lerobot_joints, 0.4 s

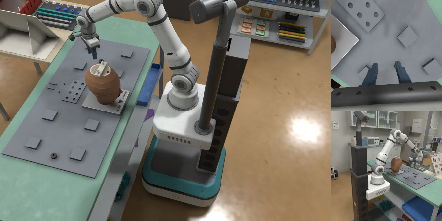R joints 8 22 103 1 54 -60, 571 -67 134, 2 0 -100, 79 -61 1, 40. Torso joints 415. Base. Camera -98 1051 1293, 14 -59 -79, -96 -26 3
{"j1.pos": 7.7, "j2.pos": 22.3, "j3.pos": 103.0, "j4.pos": 0.5, "j5.pos": 53.6, "j6.pos": -60.3, "grip.pos": 36, "t1.pos": 414.8, "forward.pos": 0.0, "left.pos": 0.0, "turn_left.pos": 0.0}

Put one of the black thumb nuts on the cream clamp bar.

{"j1.pos": 14.1, "j2.pos": 28.2, "j3.pos": 103.4, "j4.pos": 0.3, "j5.pos": 48.8, "j6.pos": -80.6, "grip.pos": 36, "t1.pos": 414.9, "forward.pos": 0.1, "left.pos": 0.0, "turn_left.pos": 0.0}
